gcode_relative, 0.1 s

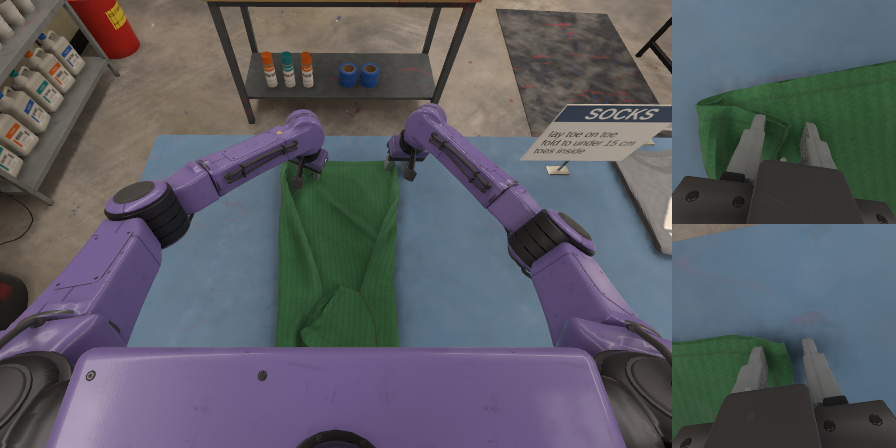R 650 -172 860, 24 12 -96, 6 -99 -11, 39. L 625 75 860, 24 4 -97, -38 -92 -13, 39. Base. Head 0 63. Camera 114 0 1536, 45 0 -89, 0 -100 0

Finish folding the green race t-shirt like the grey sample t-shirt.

T2 G91 G1 X0.0 Y0.0 Z0.0 A0.0 B0.0 C0.0 S39.0
